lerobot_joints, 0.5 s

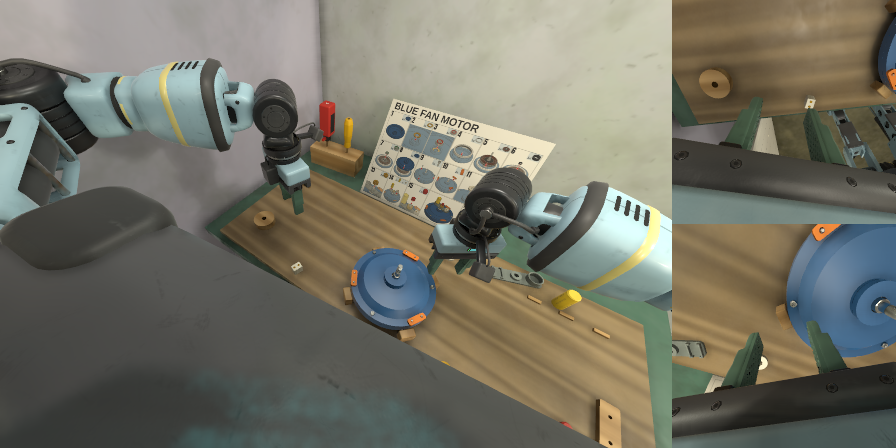R joints 92 21 -88 96 -100 88 46, 447 -55 120, 0 1 -100, -47 88 1, 50. L joints 114 61 -104 115 93 -84 25, 411 304 188, -1 0 -100, -48 -88 0, 47. Torso joints 497. Base. Camera 110 36 576, 57 30 -77, 46 -89 0
{"right_j1.pos": 91.8, "right_j2.pos": 21.5, "right_j3.pos": -88.2, "right_j4.pos": 96.1, "right_j5.pos": -99.9, "right_j6.pos": 88.3, "right_j7.pos": 46.4, "right_grip.pos": 45, "left_j1.pos": 114.0, "left_j2.pos": 61.3, "left_j3.pos": -104.3, "left_j4.pos": 115.3, "left_j5.pos": 93.4, "left_j6.pos": -84.3, "left_j7.pos": 24.8, "left_grip.pos": 43, "t1.pos": 496.6, "forward.pos": 0.0, "left.pos": 0.0, "turn_left.pos": 0.0}

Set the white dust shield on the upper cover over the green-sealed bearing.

{"right_j1.pos": 89.9, "right_j2.pos": 14.0, "right_j3.pos": -87.4, "right_j4.pos": 68.6, "right_j5.pos": -100.9, "right_j6.pos": 85.0, "right_j7.pos": 46.5, "right_grip.pos": 45, "left_j1.pos": 114.0, "left_j2.pos": 61.3, "left_j3.pos": -104.3, "left_j4.pos": 115.3, "left_j5.pos": 93.4, "left_j6.pos": -84.2, "left_j7.pos": 24.8, "left_grip.pos": 43, "t1.pos": 496.5, "forward.pos": 0.0, "left.pos": 0.1, "turn_left.pos": 0.0}
